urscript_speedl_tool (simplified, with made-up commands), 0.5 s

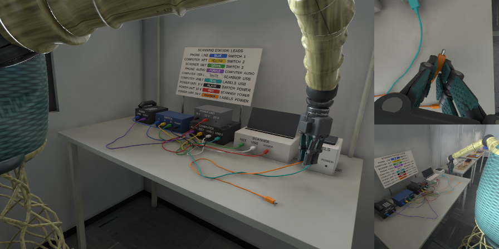R 414 307 734, -1 100 0, 34 0 -94, 10. Base. Camera 1188, 1 27 96, 100 -4 0

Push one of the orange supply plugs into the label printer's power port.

speedl(in_tool([0.168, -0.005, 0.057, 0.00, 0.01, -0.99]), a=5)
rq_move(255)
set_base([0.000, 0.000, 0.000])
